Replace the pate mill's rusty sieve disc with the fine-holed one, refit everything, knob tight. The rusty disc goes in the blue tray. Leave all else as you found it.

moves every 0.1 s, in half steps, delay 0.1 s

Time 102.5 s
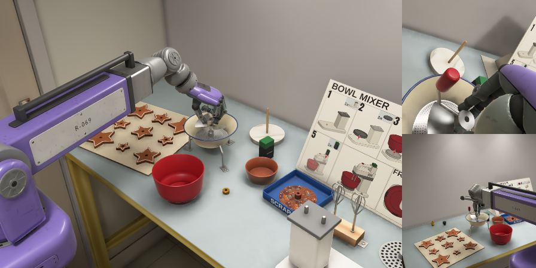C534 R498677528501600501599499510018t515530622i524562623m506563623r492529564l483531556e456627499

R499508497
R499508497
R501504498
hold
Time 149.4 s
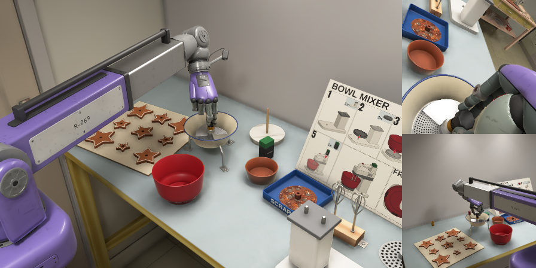C534 R498676527500600500519500402018t515530622i524563623m506563622r492528564l483531556e475625533

R499498497500498500500t499500500i500501500m500501500r500500501
R501500498500494500500t500499500r499500500
R501498498500478500500i499500500m500501500r500500499
R499498497500458500500t500499500i499500500r500500499
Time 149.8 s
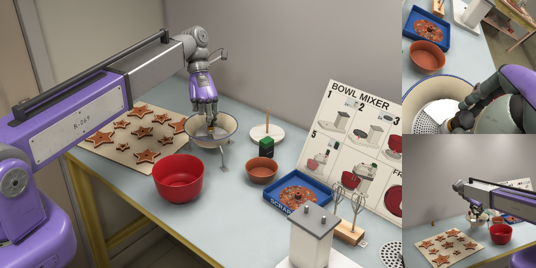C534 R498676527500600500522500403022t515528622i524565623m506565623r492528565l483531557e475625533

R499498497502428501500t500497500i500502500m500503500
R499500497503404499500t500494500i500507500m500507500r500500503l500499504
R499498497501390498500t500496500l500500504
R499498497501388498500t500499500i500504500m500503500r499502509l499500507
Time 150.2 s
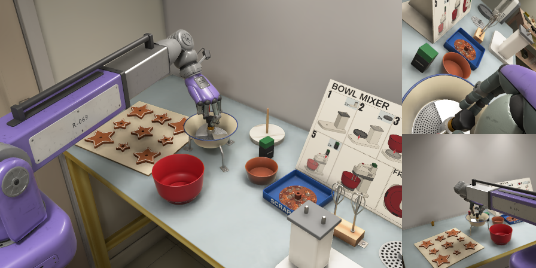C534 R498676527499600500569501428031t515524622i524569623m506570623r492528567l483531558e465625525

R499498497501386498500l500500505
R500498496503388499500i500499500m500499500r499501505l500501508
R500498496503388499500r500501505l500501507
R499496497503386499500r500501503l500501502
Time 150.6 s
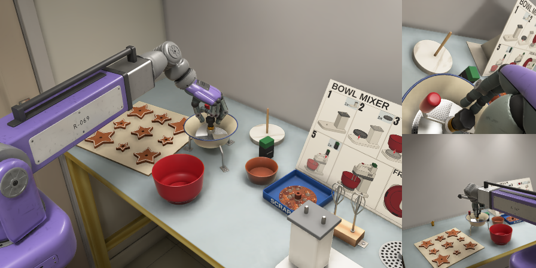C534 R498676527499600499600501509032t515524622i524571623m506571623r491530576l482531567e457625501

R499496497503388499500r500501502l500501502
R501496498503388499500l500501502
R502498497504388500500
R504498497504388500500
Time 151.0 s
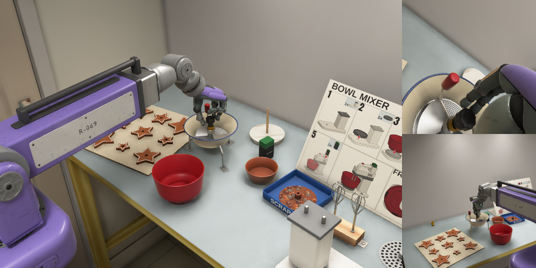C534 R498676527500600499564501576032t515524622i524571623m506571623r491531578l482532569e466625486

R504498497503388502500l500500501
R500496500502388501500l500500501
R500496500502388501500
R500496500502390501500
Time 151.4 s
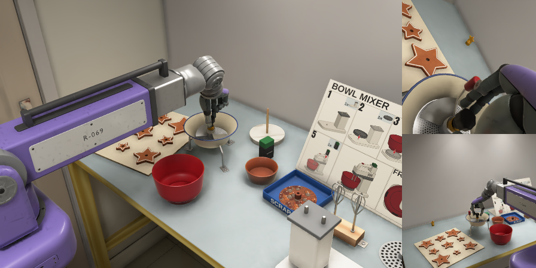C534 R498676527501600499501501600032t515524622i524571623m506571623r491531578l482532570e479625483

R503496499503408504500
R501496498500430504500
R501498498501460503500
hold
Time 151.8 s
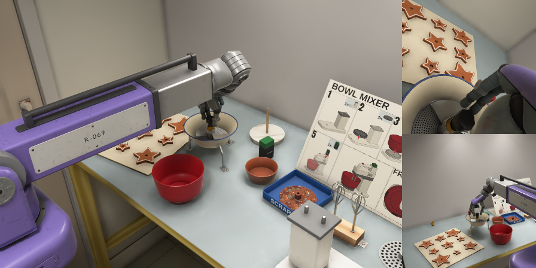C534 R498676528501600501444500583032t515524622i524571623m506571623r491531578l482532570e497625491

hold
hold
Rt500504500i500494500m500497501
Rt500506500i500493500m500496501
Ri500492499m500495500
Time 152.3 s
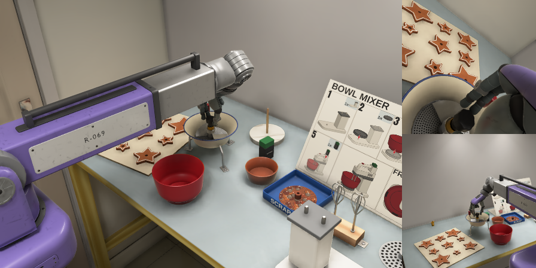C534 R498676528500600501443499582028t515526622i524568623m506569623r491531578l482532570e497626491

Rt500505500i500492499m500494500
Rt500500499i500498500m500494500
Ri500499500m500494500
Rt500508498i499497500m500497499
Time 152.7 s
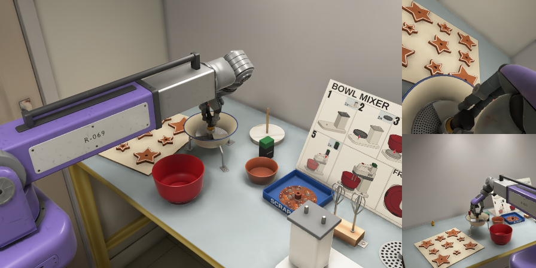C534 R498676528500600501443499582021t515528623i524564623m506564624r491531578l482532570e497625491

Rt501516496i499493499m500495497r500499496l501499497
Rt502520494i498491498m500493496
Rt501517494r500499496l502499496
R499498497500510500500t502517495m500491497r500499496l502500496
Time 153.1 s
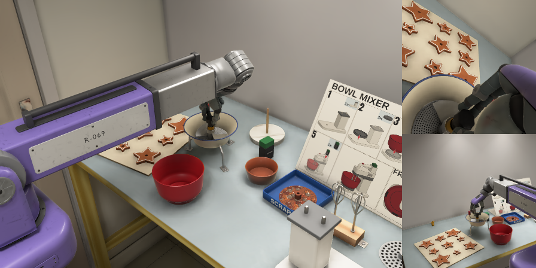C534 R498676528500600501443499582019t515529622i524563623m506564623r492530575l483531567e497626491

R499498497500528500500i499490498r500499496l502500496
R499498497500558500500t502518494m499491496r500499496l501499496
R499498497500586500500t502519494m499490496r500499496l500499496
R499498497500604500500t503521492i498489497m499489495r500499496l500499496
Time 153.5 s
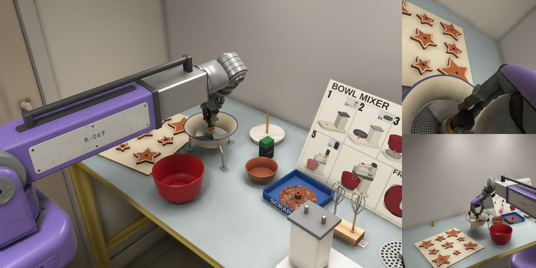C534 R498676528500600500476500597018t515529622i524563623m506563623r492529571l484530561e489625485

R499498497500612500500t503523491r500499496
R499498497500614500500i497488497r500499496l500501498
R499498497501612498500t503522492m500488495r500500496
R499498497499612497500l500501499
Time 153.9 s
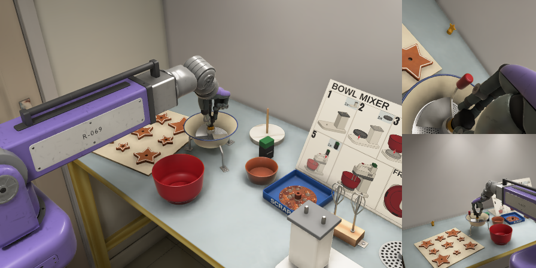C534 R498676527499600500544501590018t515530622i524564623m506564623r492528567l483530558e474625483

R498498499499612497500
R498498499501614498500r500500497
R499498497501614498500
R499498497498614499500
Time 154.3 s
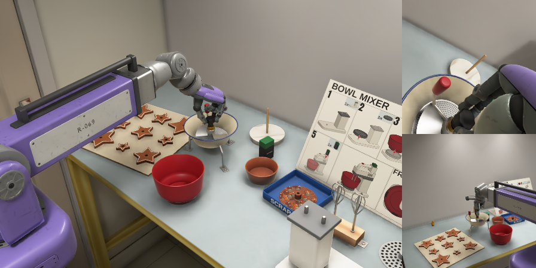C534 R498676527499600501597501523018t515530622i524563623m506563623r492528565l483531557e458625496

R501498498497614501500
R501498498497614501500
R499498497498614499500
R499498497497614501500
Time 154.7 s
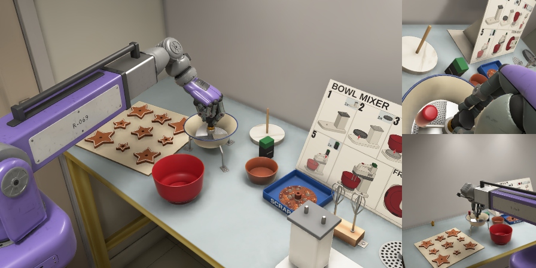C534 R498676527500600501585501447018t515530622i524563623m506563623r492528564l483531557e460625516

R501498498497614501500
R501498498497602501500
R501498498497582501500
R499498497499554502500
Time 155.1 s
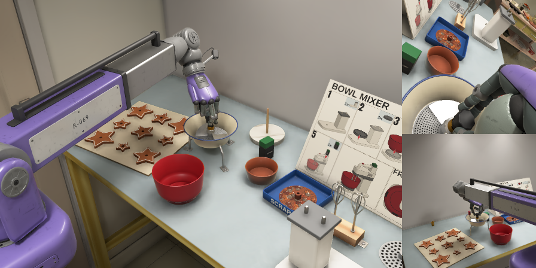C534 R498676527501600501536500407018t515530622i524563623m506563623r492528564l483531557e469625529

R499498497499528502500
hold
hold
R501498498499498502500t503517494i499491498m499492497
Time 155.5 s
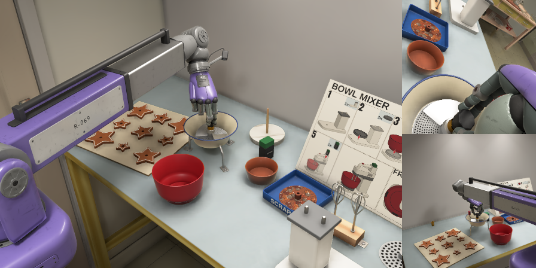C534 R498676527500600500519500402018t515530622i524563623m506563623r492528564l483531557e475625533

Rt501506498i500497499m500497499r500500499
R499498497502496501500t500499500i500501500m500501500r500499500
R499498497502494501500r499500500
R499498497500478500500t500499500i499501500m500501500r500500499
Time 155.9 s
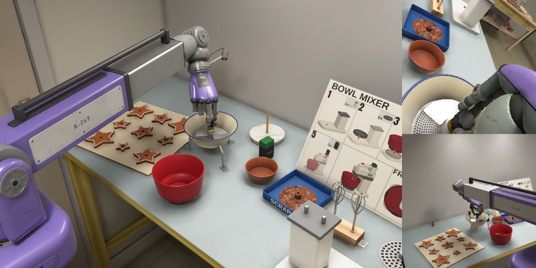C534 R498676527500600500521501402022t515528622i524564623m506565623r492528565l483531557e475625532

R501498498500458500500i499501500m500501500r500500499
R499500497501428498500t500497500i500503500m500503500
R499498497501404498500t500494500i500507500m500507500r500500503l500500504
R497498496501392498500t500496500i500506500r500501506l500500505
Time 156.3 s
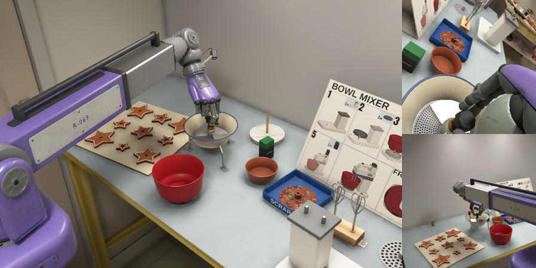C534 R498676527500600500563500422028t515525622i524568623m506568623r492528566l483531557e465626525

R499498497500388500500t500499500i500503500m500503500r500501506l500501510
R499498497501386498500r499503506l500500505
R499498497503388499500r499502505
R499498497503390499500r499502504l500500502
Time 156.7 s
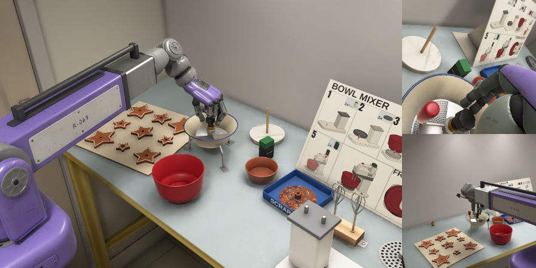C534 R498676527499600499599501489032t515524622i524571623m506571623r491530574l483531565e457625506

R499498497503388499500r500501503
R499496497503388499500r500501503l500501506
R502496497503388499500r500500502
R502496497503388499500l500501502
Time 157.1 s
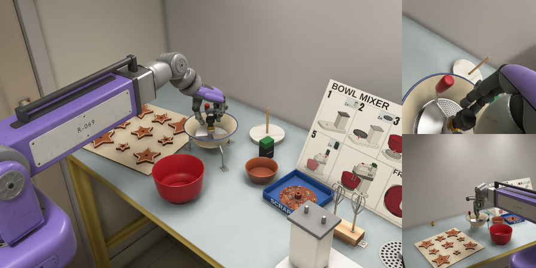C534 R498676527500600499584501555032t515524622i524571623m506571623r491532578l482531568e460625492

R502498497504388500500l500501501
R501498498503386502500l500501501
R503496499503388502500
R502496501502386501500l500500501
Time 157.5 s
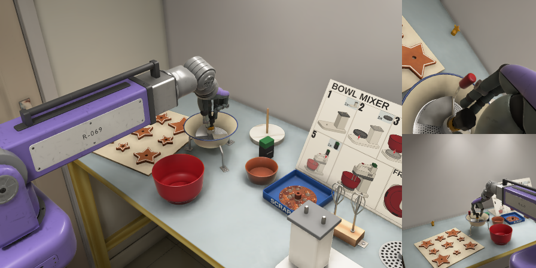C534 R498676527501600499520501598032t515524622i524571623m506571623r491531579l482532570e474626483

R500496500501392503500
R501496498501408503500
R501496498501430503500
R501498498501460503500
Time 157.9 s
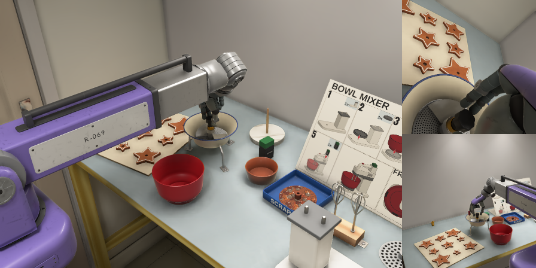C534 R498676527501600500449500586032t515524622i524571623m506571623r491531579l482532570e495625490

hold
hold
hold
Rt500505500i500494500m500495500
Rt500506500i500493500m500494500
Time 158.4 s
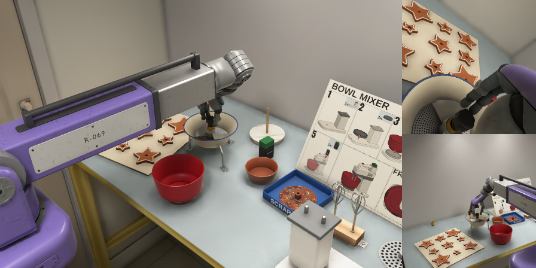C534 R498676527500600500443500582032t515524622i524571623m506571623r491531579l482532570e497626491

Rt500506499i500492499m500494499
Rt500506500i500492499m500494500
Rt500501500i500498500m500494500
Rt501506498i499497499m500497499r500500499
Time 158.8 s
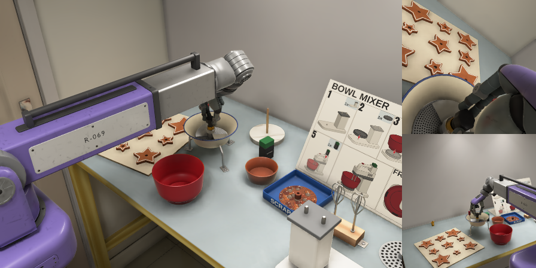C534 R498676528500600500443500582021t515528623i524564623m506565623r491531579l482532570e497626491

Rt502518493i498491498m500493496r500499496l501500498
Rt502523491i498488497m500491495l501499496
R499498497500510500500r500499496l502499496
R498498499500528500500i498488497m499489496r500499496l502499496
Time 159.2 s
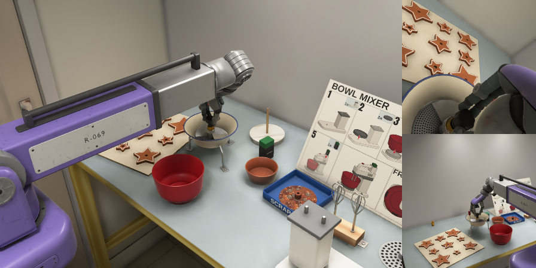C534 R498676527500600500443500582019t515530622i524564623m506564623r491531577l482532568e497626491

R498498499500556500500r500499496l501499496
R499498497500586500500t503521492r500499496l501499496
R499498497500608500500t503523491i498487497r500499496l501499496
R499498497501614498500t503526489i498486496m500488494r500499496
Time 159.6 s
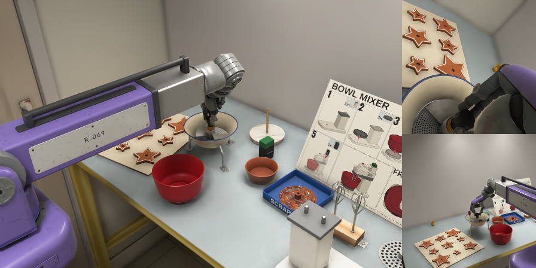C534 R498676527499600500487500599018t515530622i524563623m506564623r492529572l484530562e484625484

R499498497501614498500t504528488i497484496m500486494r500499496l500500498
R499498497501614498500t504529487i497483495m500485493r500499496
R499498497500616500500r500499496l500501499
R498500499498616499500r500500496l500501499
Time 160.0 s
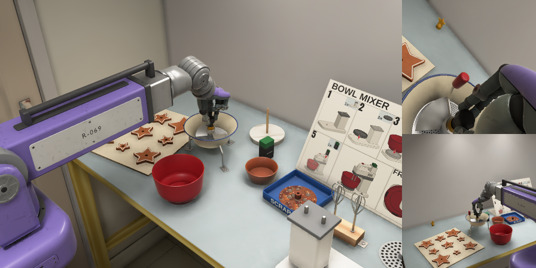C534 R498676527499600500554500584018t515530622i524563623m506563623r492528569l484530559e469625484

R498498499499604497500
R499498497499586497500
R501498498498556499500t505529487i497484495r500500497l500500499
R501498498498526499500
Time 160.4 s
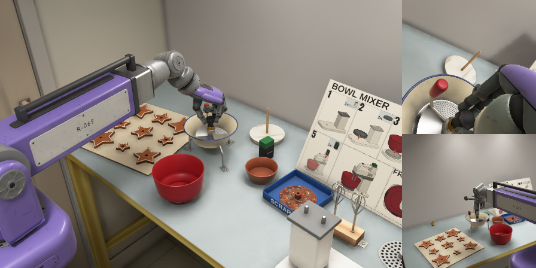C534 R498676527500600501596500527018t514530622i524563623m507564623r492528566l483531557e458626495

hold
hold
Rt504522491i498488497m499489495r500501498
R499498497500504500500t504521492m499490496
R499498497500530500500
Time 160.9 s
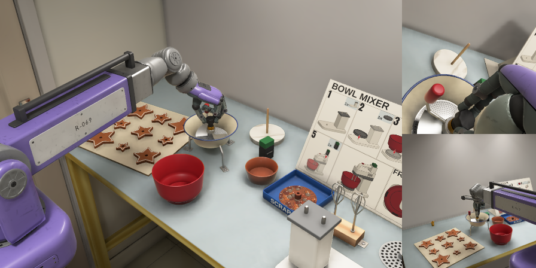C534 R498676527500600501599500516018t514530622i525563623m506564623r492528564l483531556e457626498

R501498498499560502500t504521492
R501498498499588502500
R501498498500602500500t504522491m500489495l501500501
R501498498498600499500t504525489i497486496m500488495
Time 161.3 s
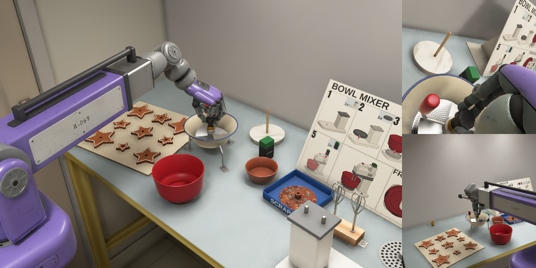C534 R498676527499600501598501479018t515530622i525563623m506563623r492529564l483531556e457625508

R501498498497586501500t505528488i496484496m499486494
R501498498499552502500t505529487i496483495m499485494
hold
hold
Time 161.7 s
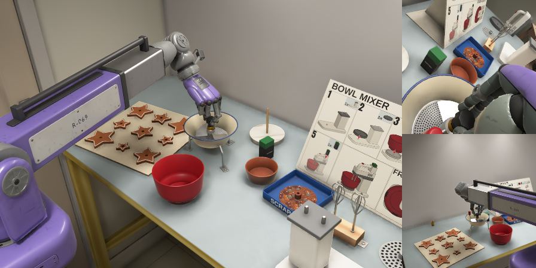C534 R498676527500600500571500429018t515530622i524563623m506563623r492529564l483531556e463626522

Rt505527488i498485496m500487494
Rt505530486i498484495m499486493
R499498497500510500500t505527489i498486496m499488494
R501498498500528500500t504521492i497488497m499490496
R501498498500546500500
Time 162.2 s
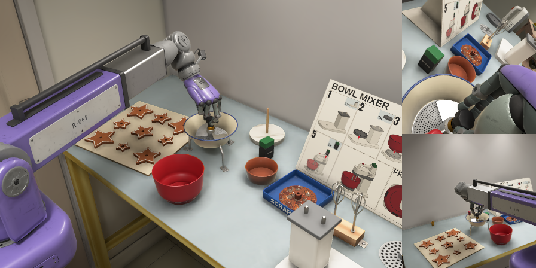C534 R498676527500600500568500427018t515530622i525563623m506563623r492529564l483531556e463626523

R501498498500560500500
R499498497500562500500t505523491
R499498497499558502500t505526489i498486496m500488495
R499498497499542502500t506527488i498485496m500487494
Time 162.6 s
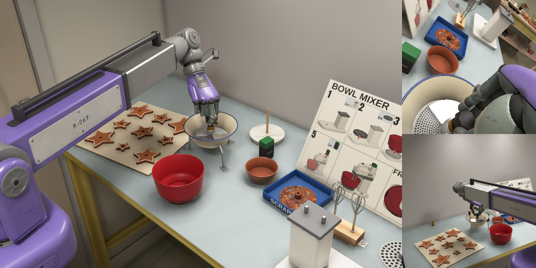C534 R498676527501600500537500407018t514530622i524563623m505563623r492529564l483531556e471626530

Rt506530486i497483495m500486493
R500498496500506500500t507529487m500485493
hold
hold
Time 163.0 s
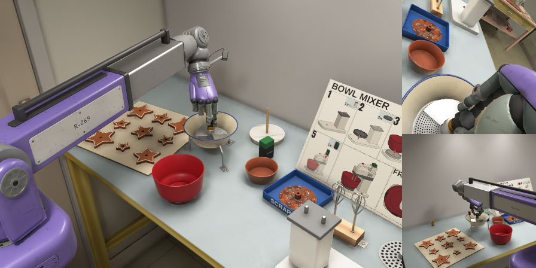C534 R498676527500600500519500402017t513530622i525562623m506563623r492529564l483531556e475626533

R499498497502498501500t506523491i497488497m499489496l500500501
Rt502508498i499496499m500496499r500500499
R499498497500498500500t500499500i500501500m500501500r501500500l501500500
R499498497500494500500r499500500l501500500
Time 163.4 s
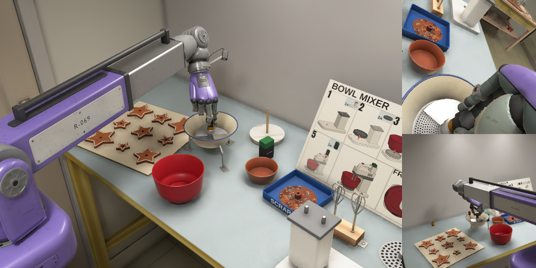C534 R498676527500600500520500402019t513529622i524563623m506564623r492529564l483531556e475625533

R499498497500478500500r499500500
R499498497500458500500t500500499i500501500m500501499
R499498497500430500500t500498499i500503500m500503499
R499498497500408500500t500494500i500508500m500508500r500500503l500499503
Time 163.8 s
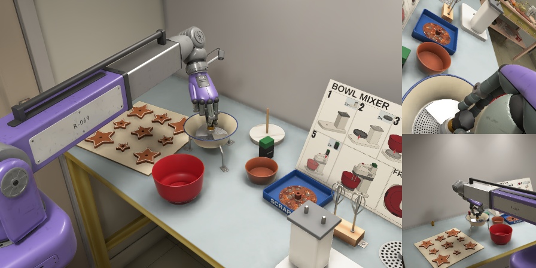C534 R498676527500600500534500406022t514528622i525565623m506565623r492529564l483531556e472626531

R499498497501396498500t501495500i499506500m500506500r500501506l500500509
R499498497503392499500t501498501i499503500m500503501l500500507
R499498497503390499500m500499500l500502509
R499496497503392499500r499501503
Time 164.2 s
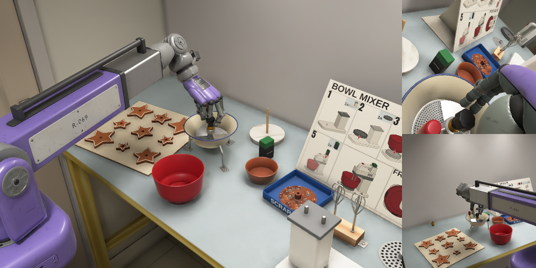C534 R498676528499600500590501457033t514523622i524571623m506572623r492530571l483530563e458625512

R499498497503392499500r499501503l500501505
R499498497503394499500r499501503l500501504
R502496497504412497500t500501499r500501503
R502496497504432497500
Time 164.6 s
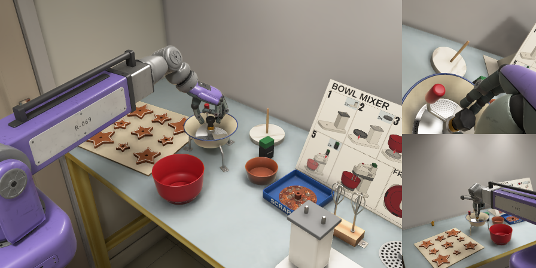C534 R498676528499600499598501522032t515524623i524571623m506571623r491531575l482531568e458625498

R501496498503462499500r500500502l501501502
R501498498
hold
hold
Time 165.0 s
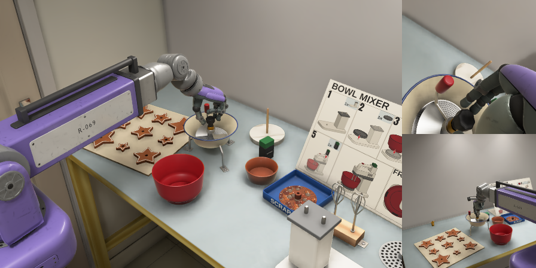C534 R498676527500600500586500551031t515525622i524571623m506571623r491531578l482532570e460625490

hold
Rt500503500i500496500m500497500
Rt500504500i500494500m500496500
Ri500494500m500496500
Rt500504500i500494499m500496500
